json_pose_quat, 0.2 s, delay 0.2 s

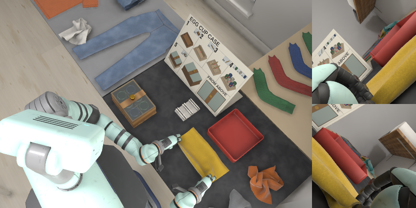R 423 -188 30, 48 2 -88, 88 2 48, 0, tips 14 38 102, 18 49 104, 4 47 104. L 416 31 29, 49 1 -87, -87 -3 -49, 0, tips 14 -37 102, 17 -48 104, 4 -48 104. Base. Camera 122 -228 1228, 24 36 -90, 82 -57 0
{"right": {"position": [0.423, -0.188, 0.030], "rotation": [0.172, 0.675, 0.694, 0.179], "gripper": 0.000, "thumb": [0.014, 0.038, 0.102], "index": [0.018, 0.049, 0.104], "middle": [0.004, 0.047, 0.104]}, "left": {"position": [0.416, 0.031, 0.029], "rotation": [0.179, -0.694, 0.675, -0.176], "gripper": 0.000, "thumb": [0.014, -0.037, 0.102], "index": [0.017, -0.048, 0.104], "middle": [0.004, -0.048, 0.104]}, "base": [0.000, 0.000, 0.000]}

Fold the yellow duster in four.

{"right": {"position": [0.407, -0.189, 0.020], "rotation": [0.198, 0.668, 0.688, 0.203], "thumb": [0.014, 0.049, 0.097], "index": [0.017, 0.039, 0.100], "middle": [0.003, 0.045, 0.103]}, "left": {"position": [0.400, 0.030, 0.020], "rotation": [0.201, -0.688, 0.668, -0.200], "thumb": [0.015, -0.047, 0.097], "index": [0.017, -0.040, 0.101], "middle": [0.003, -0.046, 0.103]}}
